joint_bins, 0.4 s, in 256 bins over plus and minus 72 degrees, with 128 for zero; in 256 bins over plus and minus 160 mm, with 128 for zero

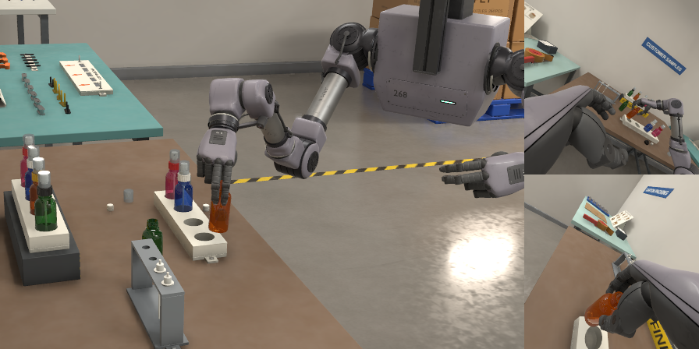R joints 42 4 96 19 -95 -17, 648 -243 138, 13 3 -99, 91 40 13, 34, tips 14 21 124, 23 71 126, 5 70 125, -12 43 56, -28 40 51. L joints 25 42 115 100 -71 45, 501 203 251, -26 -90 -34, -96 27 0, 62, tips 15 -8 124, 24 -86 126, 5 -85 125, -11 -40 66, -27 -37 59. Torso joints 388. Base. Camera 2047 565 787, -83 -43 -35, -47 88 5

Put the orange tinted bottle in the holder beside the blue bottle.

110 156 150 151 136 142 51 128 128 128 128 128 128 128 128 128 128 128 128 128 128 128 128 128 128 128 128 128 165 128 128 128 128 128 128 128 128 128 128 128 128 128 128 128 128 128 128 128
